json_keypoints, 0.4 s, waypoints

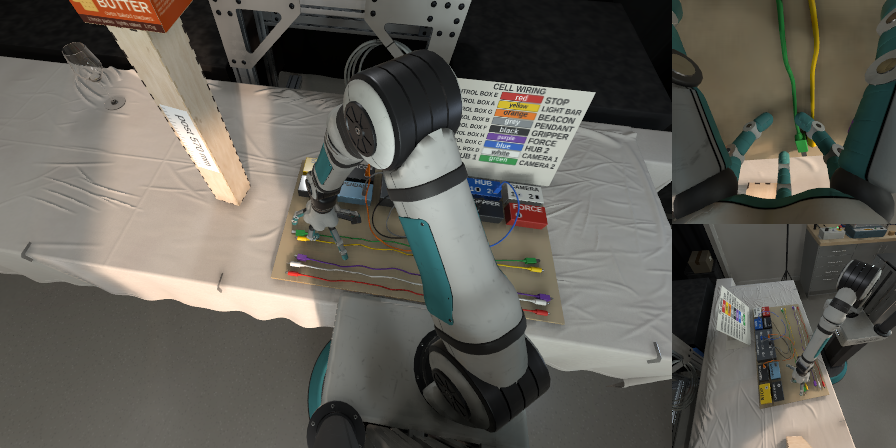R 419 315 30, 1 7 -100, -49 87 6, 135, tips 0 -118 127, 112 -36 129, 13 18 147, -50 69 147, -21 -7 147. Base. Camera 5 200 869, 46 8 -88, 17 -99 0
{"arm": {"points": [417.9, 306.5, 149.6, 456.6, 247.4, 25.6, 380.7, 381.8, 34.1], "thumb": [0.0, -118.4, 126.8], "index": [111.8, -36.0, 129.4], "middle": [12.9, 17.8, 146.8], "ring": [-50.2, 69.1, 146.8], "little": [-21.4, -6.7, 146.7]}, "base": [0.0, 0.0, 0.000]}

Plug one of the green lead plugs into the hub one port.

{"arm": {"points": [430.6, 322.0, 150.6, 471.6, 264.7, 26.5, 390.2, 395.4, 35.1], "thumb": [0.0, -118.3, 126.6], "index": [111.7, -36.0, 129.5], "middle": [13.7, 17.8, 146.8], "ring": [-50.0, 69.1, 146.9], "little": [-21.6, -6.7, 146.9]}, "base": [0.0, -0.1, 0.000]}
